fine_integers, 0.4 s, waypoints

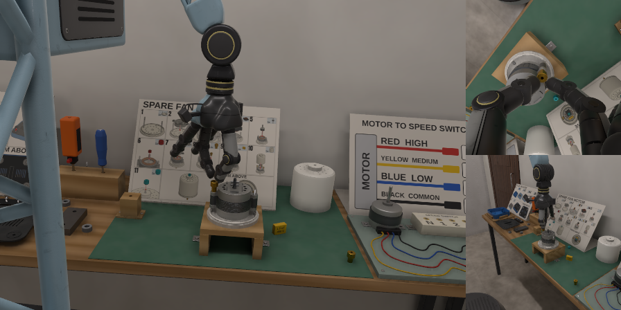R 564 -185 960, -1 0 -100, 71 70 -1, 8, tips 0 -17 175, 30 125 157, 0 14 178, -30 123 159. Base. Camera -286 -278 1285, 95 6 -32, 9 -99 6
56440,-18532,96048,-12066,-28892,71,795,0,-1693,17543,3034,12493,15682,0,1432,17796,-3034,12260,15892,0,0,0

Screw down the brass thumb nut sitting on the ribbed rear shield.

56360,-18457,96031,-1522,-31302,22,872,0,-1736,17558,3034,12431,15663,0,1470,17810,-3034,12539,15618,4,0,-1
